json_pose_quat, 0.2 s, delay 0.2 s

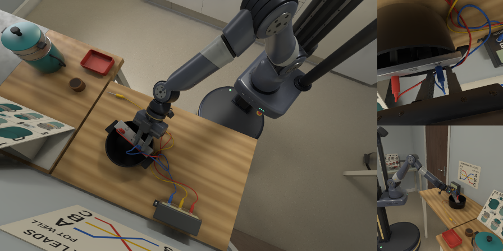R 698 -188 120, 79 12 -60, -15 99 -1, 26. Base. Camera 696 -11 751, -27 -14 -95, -67 74 7
{"arm": {"position": [0.698, -0.188, 0.120], "rotation": [0.444, -0.070, 0.893, 0.031], "gripper": 0.026}, "base": [0.000, 0.000, 0.000]}

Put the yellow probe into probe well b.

{"arm": {"position": [0.645, -0.213, 0.154], "rotation": [0.394, -0.186, 0.898, -0.058]}}
